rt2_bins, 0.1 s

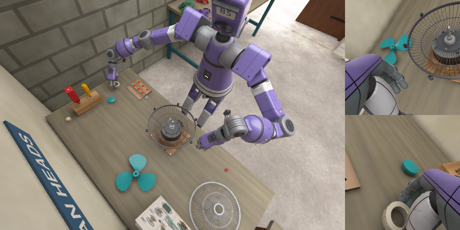R 387 -557 19, 0 0 -100, 81 58 0, 49, tips 15 13 125, 23 77 126, 6 77 125, -10 40 66. L 379 277 285, -22 14 -97, -80 54 26, 46, tips 15 -16 124, 24 -77 126, 6 -77 126, -10 -40 66. Base. Camera 745 309 1040, -41 -30 -86, -70 71 8

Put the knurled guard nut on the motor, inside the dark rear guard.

0 128 128 128 128 128 128 143 129 136 127 128 126 127 128 124 127 128 128 127 128 128 128 128 128 128 133 128 128 128 128 128 128 128 128 128 128 128 128 128 128 128
